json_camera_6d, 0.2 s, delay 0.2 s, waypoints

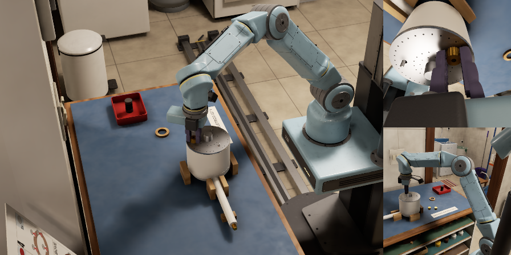R 13 29 1779, 3 78 62, -95 -17 26, 15. Camera 2172, -3 -78 -62
{"arm": {"position": [0.013, 0.029, 1.779], "rotation": [-0.312, 0.599, -0.737, -0.950, -0.171, 0.263], "gripper": 0.015}}

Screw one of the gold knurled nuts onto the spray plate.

{"arm": {"position": [0.008, 0.033, 1.775], "rotation": [-0.927, 0.254, -0.277, -0.375, -0.569, 0.732], "gripper": 0.000}}
